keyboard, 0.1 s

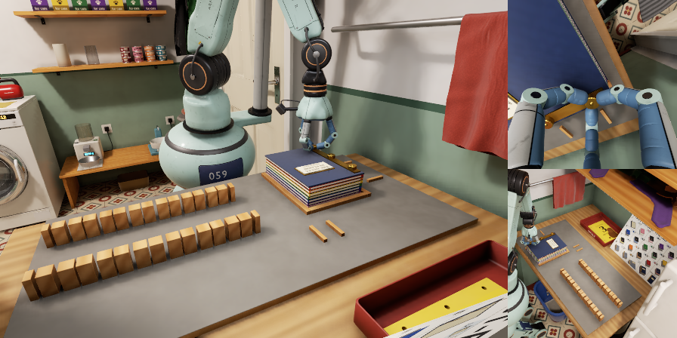R 155 290 791, 0 100 0, 60 0 80, 14, tips 0 -15 132, 12 8 132, -14 7 132. Base. Camera 363, -2 40 92, 100 4 0

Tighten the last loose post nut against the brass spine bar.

> e11 x14 middle 1 0 -1
